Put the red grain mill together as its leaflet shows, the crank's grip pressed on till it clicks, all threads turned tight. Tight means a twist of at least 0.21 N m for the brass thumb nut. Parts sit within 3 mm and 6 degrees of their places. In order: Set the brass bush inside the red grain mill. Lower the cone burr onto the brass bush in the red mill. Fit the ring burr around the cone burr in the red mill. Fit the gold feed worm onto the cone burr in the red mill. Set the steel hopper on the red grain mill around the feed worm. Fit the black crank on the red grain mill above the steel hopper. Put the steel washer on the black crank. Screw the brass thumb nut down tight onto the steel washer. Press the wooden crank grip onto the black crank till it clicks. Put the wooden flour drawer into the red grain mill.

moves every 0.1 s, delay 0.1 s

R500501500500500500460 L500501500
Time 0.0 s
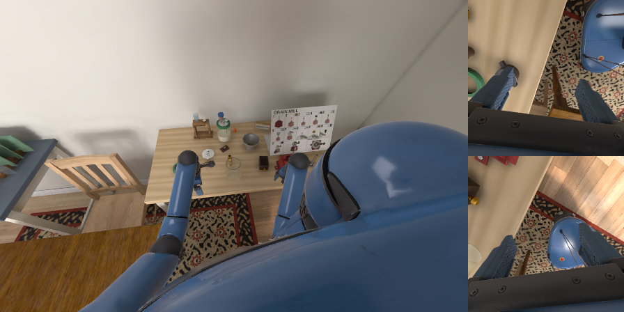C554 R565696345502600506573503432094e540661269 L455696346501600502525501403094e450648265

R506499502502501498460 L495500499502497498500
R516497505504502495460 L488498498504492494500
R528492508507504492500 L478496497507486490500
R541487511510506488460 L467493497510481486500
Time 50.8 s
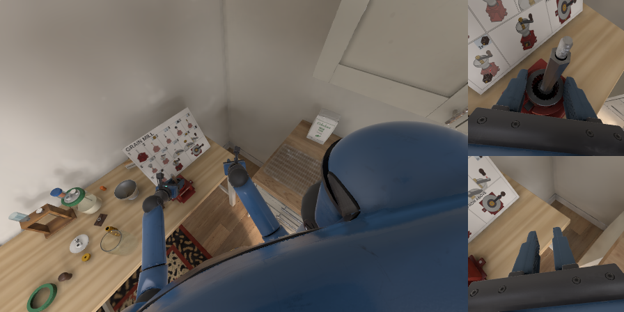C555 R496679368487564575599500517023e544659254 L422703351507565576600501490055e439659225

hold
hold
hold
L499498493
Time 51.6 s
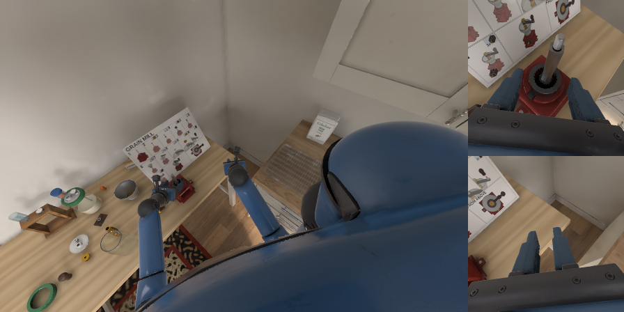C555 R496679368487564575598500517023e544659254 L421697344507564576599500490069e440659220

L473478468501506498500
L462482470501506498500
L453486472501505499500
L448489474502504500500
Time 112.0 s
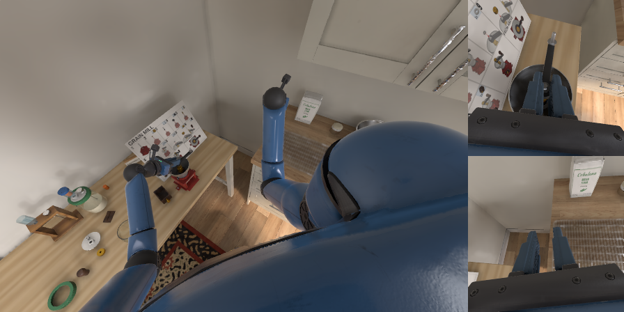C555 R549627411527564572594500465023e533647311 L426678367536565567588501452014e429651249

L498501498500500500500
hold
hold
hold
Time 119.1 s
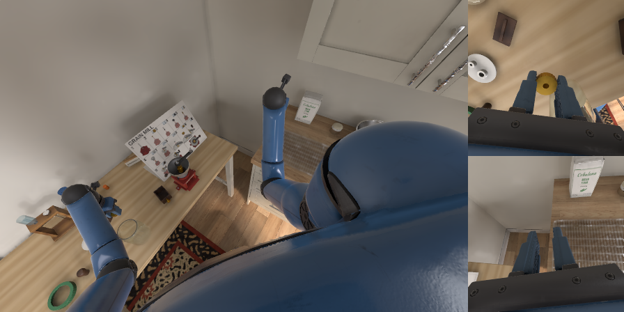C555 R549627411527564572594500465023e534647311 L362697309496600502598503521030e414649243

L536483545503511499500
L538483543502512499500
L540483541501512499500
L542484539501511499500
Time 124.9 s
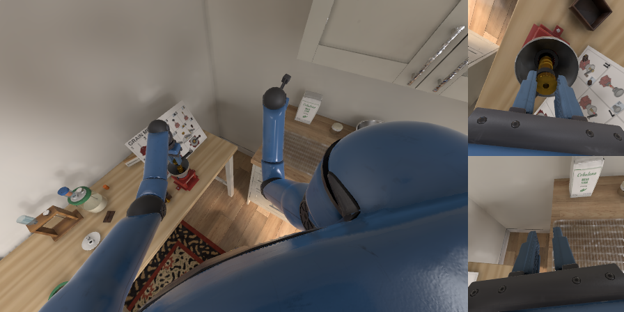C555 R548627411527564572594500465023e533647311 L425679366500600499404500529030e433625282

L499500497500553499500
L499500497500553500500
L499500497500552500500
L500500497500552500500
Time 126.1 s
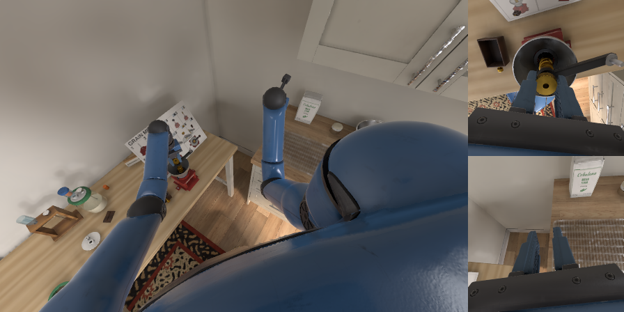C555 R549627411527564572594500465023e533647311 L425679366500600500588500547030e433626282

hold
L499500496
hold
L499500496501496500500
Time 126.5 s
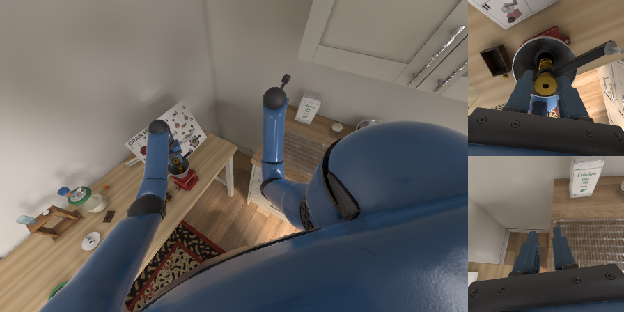C555 R549627411527564572594500465023e533647311 L425679366500600500592501539040e433626282

L500500496501477500500
L500500496500457500500
L500500497500448500500
L499500497500446500500
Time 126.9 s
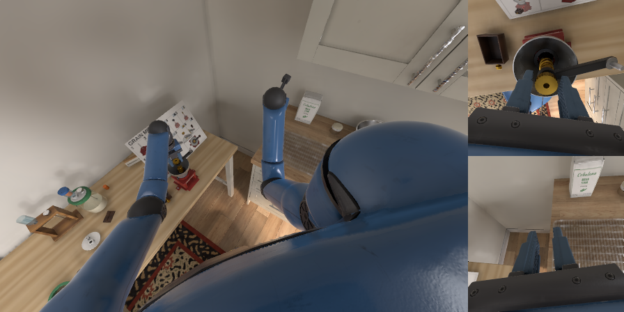C555 R549627411527564572594500465023e533647311 L425679366499600500574500567040e433626282

L499500497500445500500
L500500497500445500500
L500500496500445500500
L500499496500445500500
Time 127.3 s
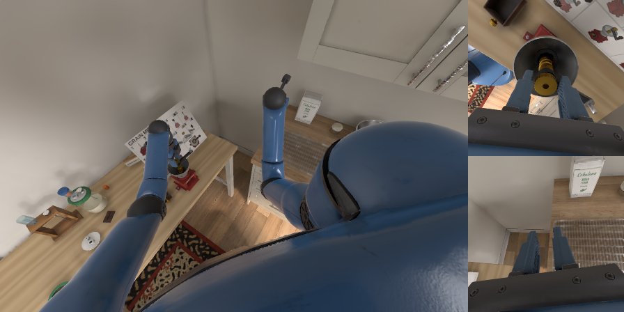C555 R549627411527564572594500465023e533647311 L425679366499600499501501600040e433625282

L499499496500446500500
L499500497500446500500
L499500497500445500500
L500499497501446500500
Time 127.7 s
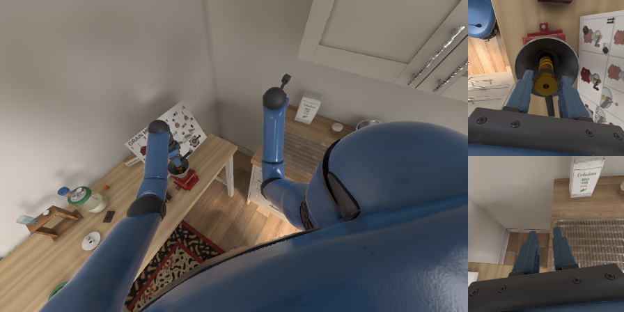C555 R549627411527564572594500465023e533647311 L425679366500600499427501568040e433625282

L500500496501446500500
L500500496500445500500
L500500496500445500500
L500500497500446500500
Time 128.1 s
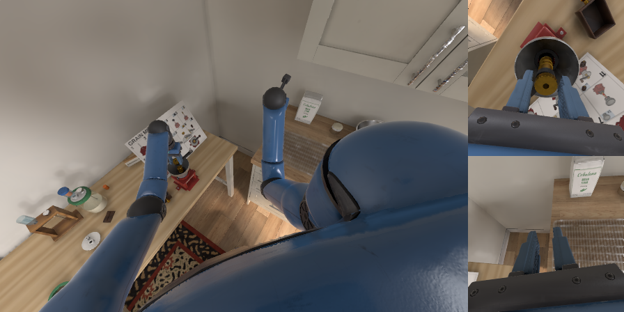C555 R549627411527564572594500465023e533647311 L425679366500600499400500492040e433626282

L499500497500446500500
L499500497500445500500
L499500496500445500500
L500500496501446500500
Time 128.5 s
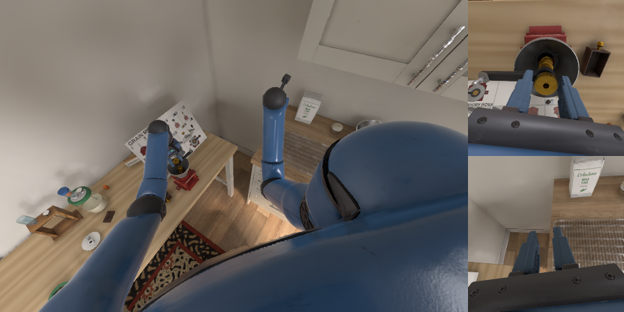C555 R549627411527564572594500465023e533647311 L425679366500600499438500421040e433625282

L500500497501446500500
L500500497500446500500
L499500497500445500500
L499500496500449500500
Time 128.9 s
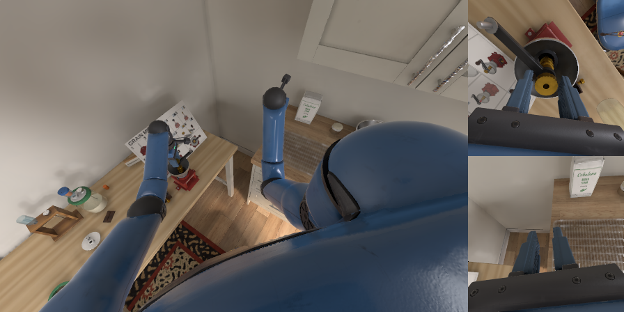C555 R549627411527564572594500465023e533647311 L425679366500600500515500401040e433626282

L499500496500469500500
L500500497501489500500
hold
L500500496
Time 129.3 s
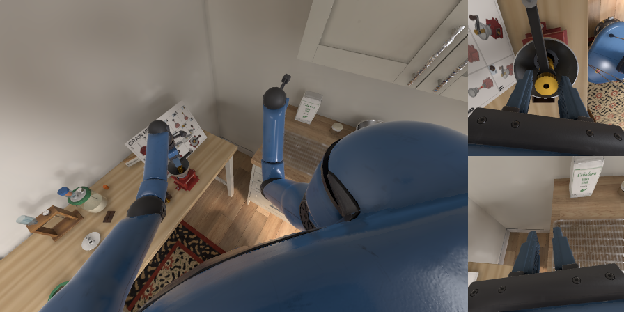C555 R549627411527564572594500465023e533647311 L425680366500600500560500420040e433626282

hold
L499500496500500500483
hold
hold
hold
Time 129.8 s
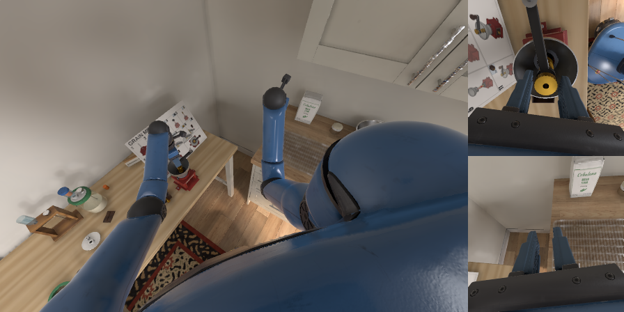C555 R549627411527564572594500465023e533647311 L425680366500600500560500420040e433626281

hold
hold
L500499497500504500500
L500499497500523500500
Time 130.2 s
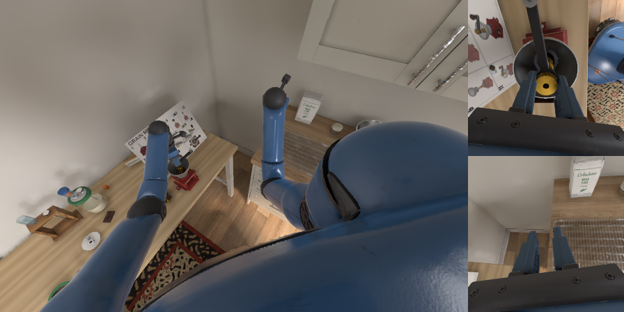C555 R549627411527564572594500465023e533647311 L425680366500600500560500420030e433626281

L500499497500543499490
L500499497500553499500
L500499497500554500500
L500499497500554500500
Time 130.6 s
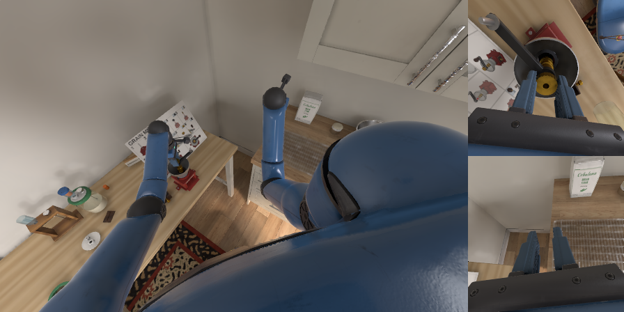C555 R549627411527564572594500465023e534647311 L425680366500600500500500400030e433626282

L500499496500555500500
L500499496500555500500
L500499496500554500500
L500499496500554500500
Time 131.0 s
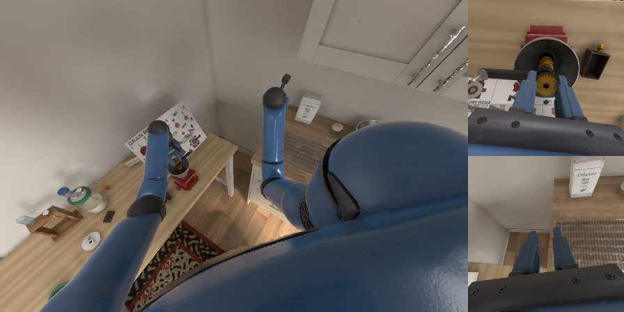C555 R549627411527564572594500465023e534647310 L425680366500600500426500433030e433626282

L500499496500555500500
L500499496500555500500
L500499496500554500500
L499499496500554500500
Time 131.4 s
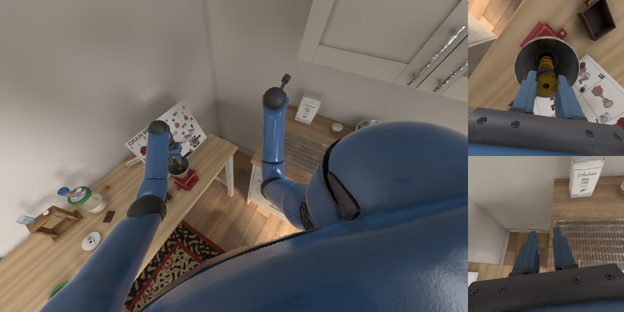C555 R549627411527564572594500465023e534647311 L425680366500600499400500509030e433626282

L499499496500555500500
L499499496500554500500
L499499496500554500500
L499499496500555500500
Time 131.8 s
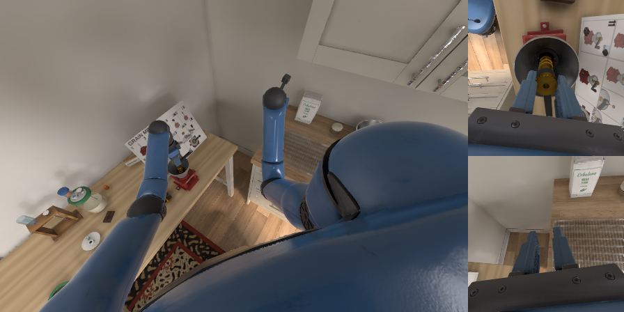C555 R548627411527564572594500465023e533647311 L425680366500600500439500579030e433626282

L499499496500555500500
L499499496500554500500
L499499496500554500500
L499499497500555500500
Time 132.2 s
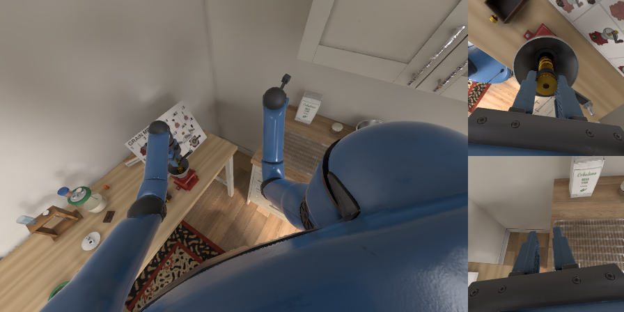C555 R548627411527564572594500465023e533647311 L425680366500600500516500599030e433626282

L499499497500555500500
L499499497500554500500
L499499497500550500510
L499498497500532500509
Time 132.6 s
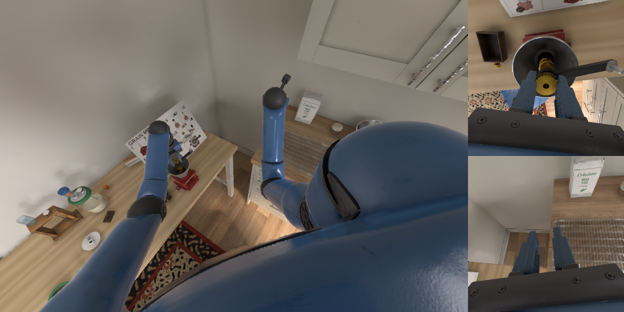C555 R549627411527564572594500465023e533647311 L425680366500600500583500555030e433626282

hold
hold
L500501496500496500500
L500501496500477500500
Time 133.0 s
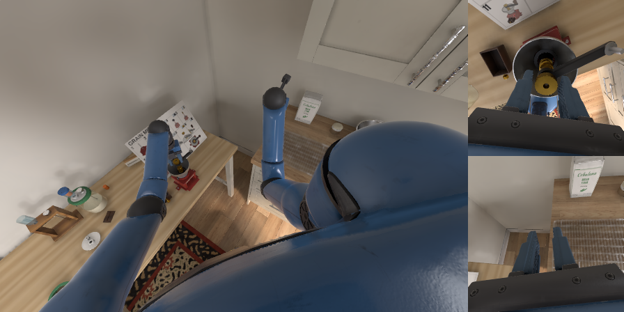C555 R549627411527564572594500465023e533647311 L425679366500600500592500539039e433626282

L500500496500456500500
L499500496500447500500
L499500497500446500500
L500500497500446500500
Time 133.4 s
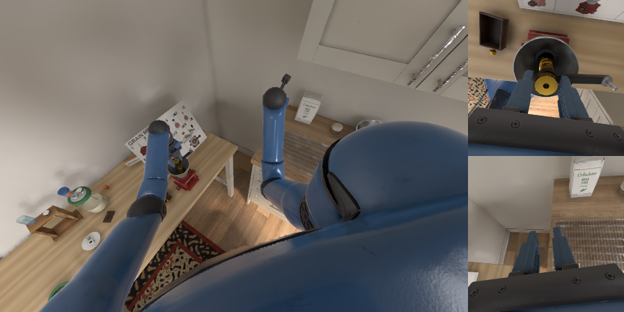C555 R549627411527564572594500465023e533647311 L425680366500600499550501587039e433626282

L500499496500446500500
L500499496500445500500
L499500497500445500500
L499500497500446500500
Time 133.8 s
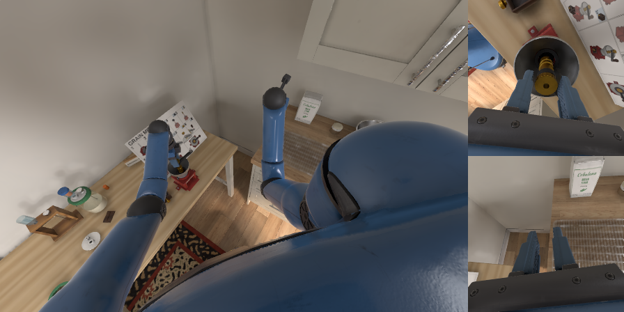C555 R549627411527564572594500465023e533647311 L425680366500600499470501595039e433625282

L500500496500446500500
L500500496500445500500
L500500496500445500500
L499500497500446500500
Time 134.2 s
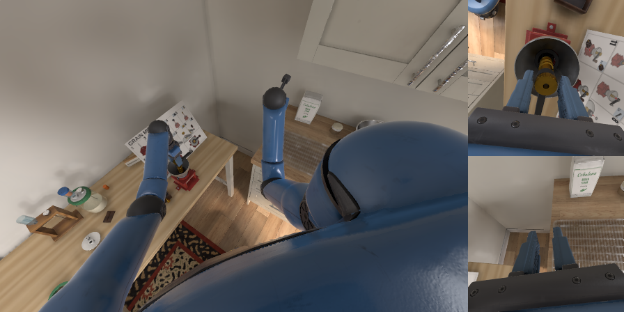C555 R549627411527564572594500465023e533647311 L425680366500600499410501543039e433625282

L499500497500446500500
L500499497500445500500
L500500496500445500500
L500500496500446500500
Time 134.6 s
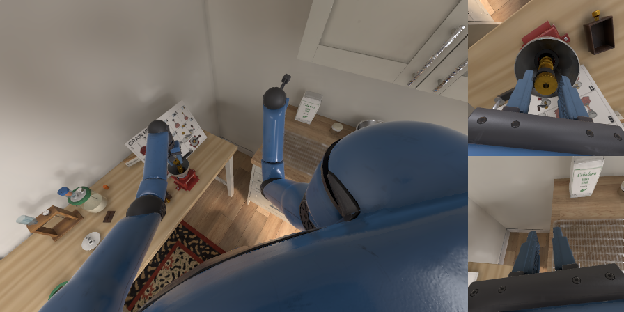C555 R549627411527564572594500465023e533647311 L425680366501600499407500462039e433625282

L499500496500446500500
L499500497500445500500
L499500497500445500500
L500499497500446500500
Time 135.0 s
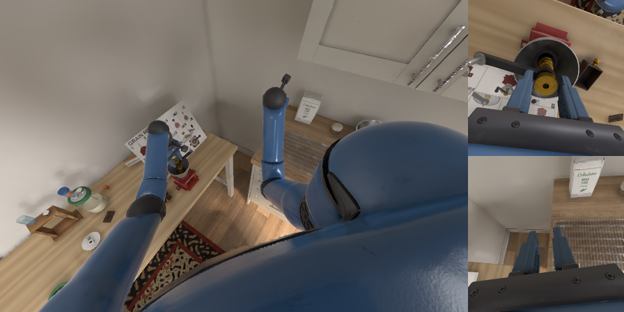C555 R549627411527564572594500465023e533647311 L425680366501600500465500406039e433626282

L500500496500446500500
L500500496500445500500
L499500496500449500500
L499500497500469500500
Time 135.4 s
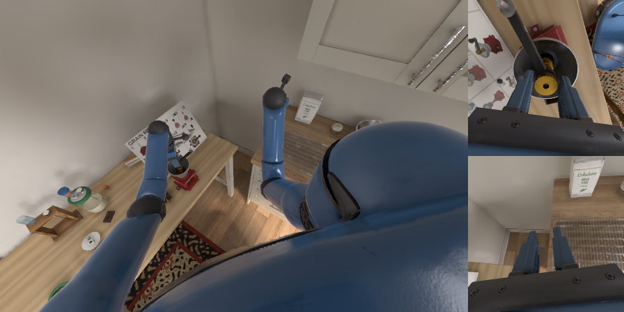C555 R549627411527564572594500465023e533647311 L425680366501600500545500410039e433626282

L500500497500489500500
hold
hold
L499500496500500500484
hold
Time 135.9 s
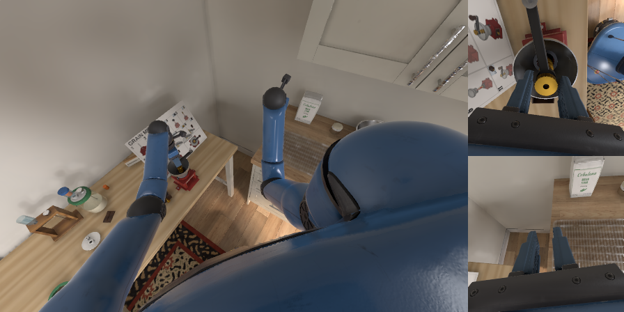C555 R549627411527564572594500465023e533647311 L425680366500600500560499420039e433626282

hold
hold
hold
hold
L500500497501504500500
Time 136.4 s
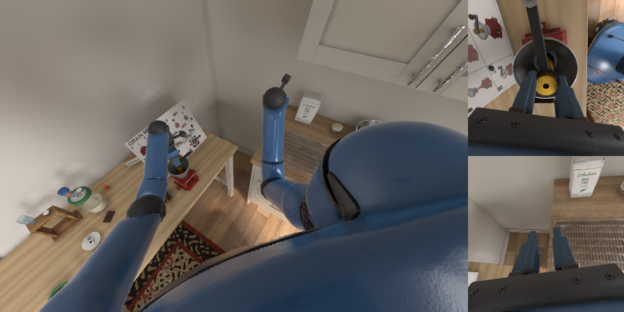C555 R549627411527564572594500465023e533647311 L425680366500600500560499420030e433626282

L500500497501523500500
L500500497500543500490
L500500497500553500500
L500500497501555500500
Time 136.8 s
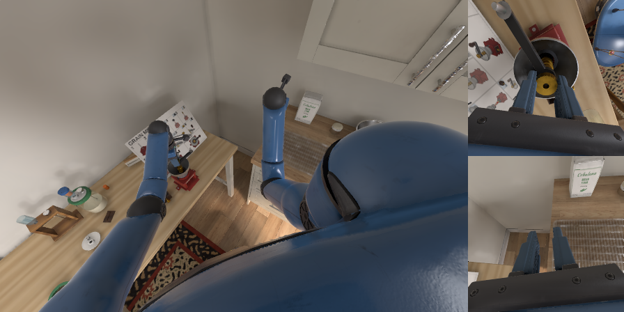C555 R549627411527564572594500465023e534647311 L425680366500600500520500402030e433626282

L500499497500554500500
L500499496500554500500
L500499496501555499500
L500499496500555499500
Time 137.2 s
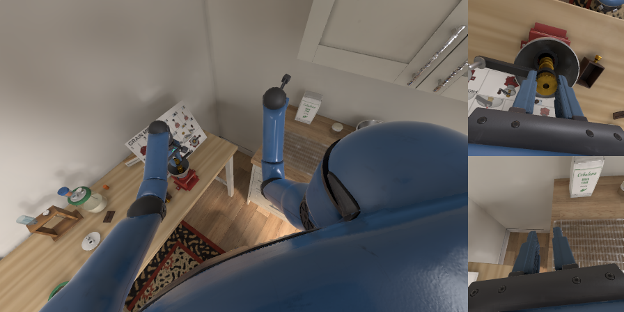C555 R549627411527564572594500465023e534647311 L425680366500600500442500419030e433626282

L500499496500554500500
L500499496500554500500
L500499496500554500500
L500499496500555500500
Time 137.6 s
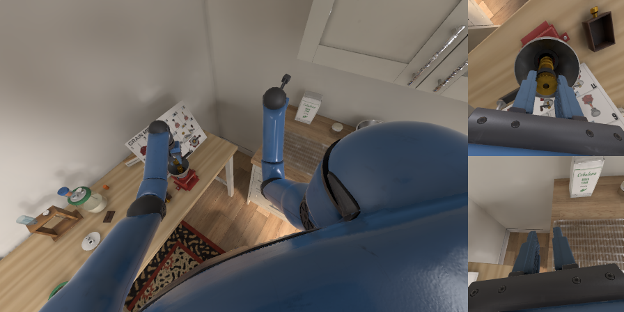C555 R549627411527564572594500465023e534647311 L425680366500600499401500488030e433625282

L499499496500555499500
L499499496500554499500
L499499496500554500500
L499499496500555500500
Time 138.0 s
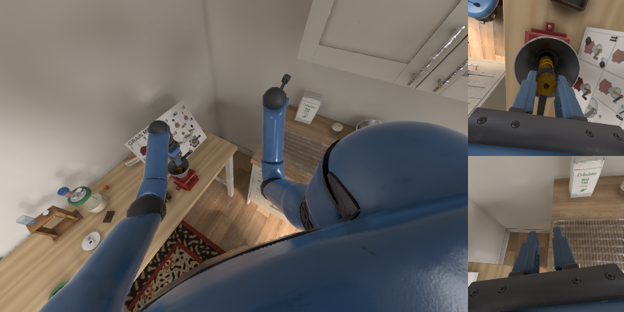C555 R548627411527564572594500465023e533647311 L425680366500600499424500565030e433625282

L499499496500555500500
L499499496500554500500
L499499496500554500500
L499499496500555500500
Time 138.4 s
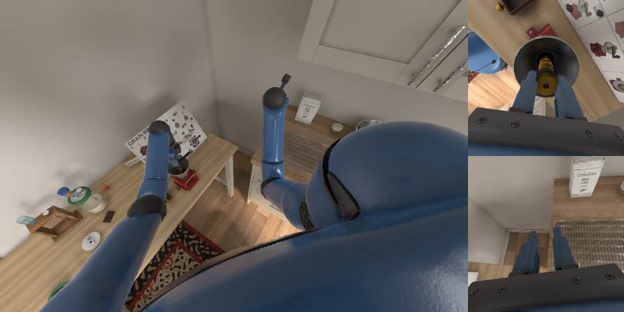C555 R548627411527564572594500465023e533647311 L425680366499600499496500600030e433626282

L499499497500555500500
L499499497500554500500
L499499497500554500500
L499499497500551500510
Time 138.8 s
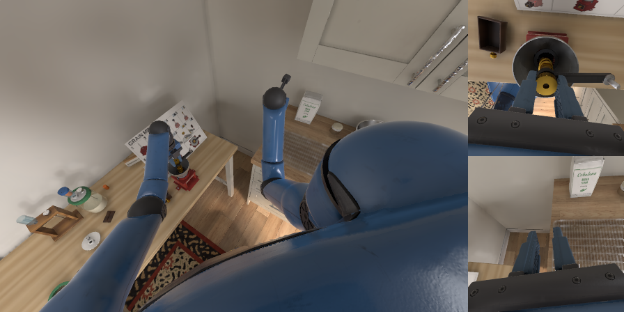C555 R549627411527564572594500465023e533647311 L425680366499600500571501571030e433626282

L499499497500532500509
L499499497500511500500
hold
L500500496500496500500
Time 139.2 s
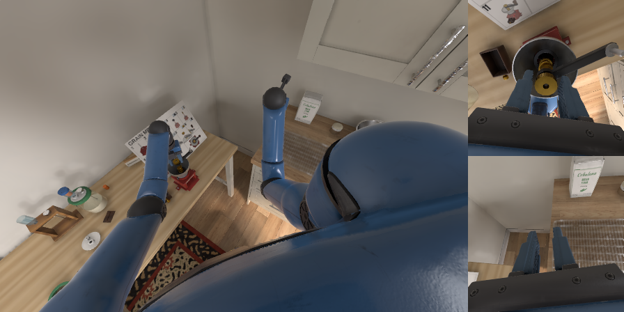C555 R549627411527564572594500465023e533647311 L425680366499600500592501538039e433626282

L500500496500477500500
L500500496500456500500
L500500496500447500500
L500500496500446500500
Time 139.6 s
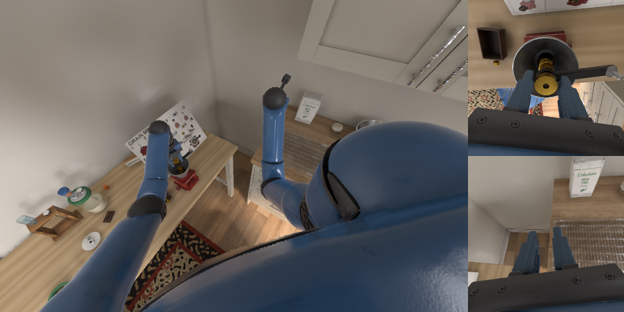C555 R549627411527564572594500465023e533647311 L425680366499600500567501574039e433626282

L499500497500446500500
L499500497501445500500
L499499496501445500500
L500500496500445500500
